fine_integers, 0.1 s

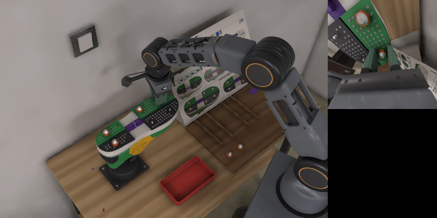R 578 -35 227, 0 0 -100, 82 -58 0, 27. Camera 141 633 1118, 34 -54 -77, -85 -52 -1
57802,-3455,22692,27905,14412,22,2674

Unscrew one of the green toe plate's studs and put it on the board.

57719,-3499,22685,30462,7632,18,0
